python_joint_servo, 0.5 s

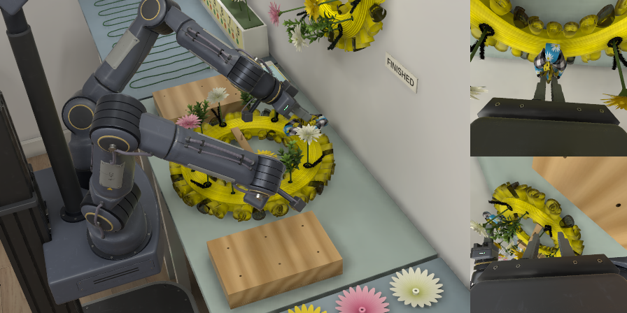R joints 40 11 15 106 23 64 -165, 409 -270 104, 19 64 -74, -73 -41 -54, 37. L joints -14 50 36 83 -86 61 80, 603 -51 121, 67 1 -75, -1 100 0, 10. Torso joints 454. Base. Camera 59 -1425 1136, 19 77 -61, 94 -31 -10
right.servo_j([0.703, 0.196, 0.266, 1.852, 0.399, 1.110, -2.886])
right.gripper.move(0.037)
left.servo_j([-0.250, 0.881, 0.627, 1.441, -1.503, 1.066, 1.390])
left.gripper.move(0.010)
torso.move(0.454)
base.move(0.000, 0.000, 0.000)

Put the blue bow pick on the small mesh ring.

left.servo_j([-0.250, 0.880, 0.627, 1.443, -1.505, 1.063, 1.395])
left.gripper.move(0.034)
